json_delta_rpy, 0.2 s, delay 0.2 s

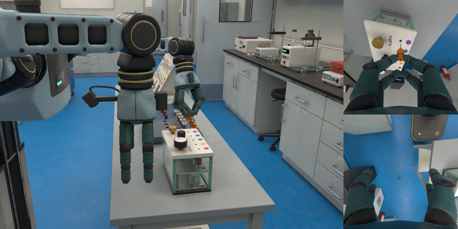R 350 -384 279, 0 0 -100, 0 100 0, 112, tips 19 -66 131, 19 66 131, -19 66 131, -19 -66 131. L 506 83 211, 12 -39 -91, 96 30 0, 7, tips 18 11 131, 19 -12 131, -19 -7 129, -19 7 129. Base. Camera 375 -918 540, 6 95 -32, 100 -7 0

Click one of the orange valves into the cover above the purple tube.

{"left": {"position": {"x": 0.3, "y": -0.2, "z": -1.0}, "rotation": {"roll": -0.1, "pitch": -0.4, "yaw": -0.3}, "grip": 0.00}}
